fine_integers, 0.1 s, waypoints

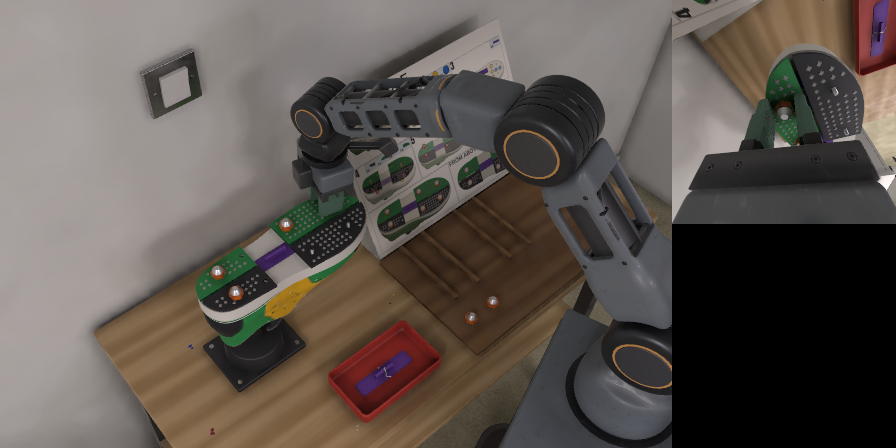R 578 -35 226, 0 0 -100, -83 56 0, 27. Camera 141 633 1118, 34 -54 -77, -85 -52 -1
57792,-3532,22558,-14792,27688,-69,2674

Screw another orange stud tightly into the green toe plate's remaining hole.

57818,-3499,22528,-17144,26290,-56,0
